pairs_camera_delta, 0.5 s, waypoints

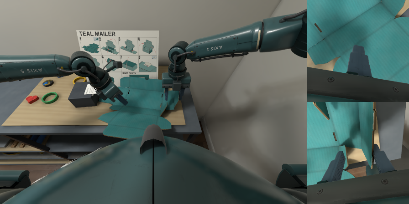R 94 -22 540, 3 70 71, 100 0 -3, 54. L -125 -1 495, 40 54 74, 58 48 -66, 0. Base. Head 0 52. Camera 508, 0 -62 -79

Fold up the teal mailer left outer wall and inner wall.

R: position x=+14 y=+1 z=+6 rotation rx=+5.5 ry=+0.3 rz=+9.5 grip=-36 | L: position x=+0 y=+0 z=+0 rotation rx=-0.1 ry=+0.1 rz=+0.0 grip=+1 | base forward=+0 left=+0 turn_left=+0.0
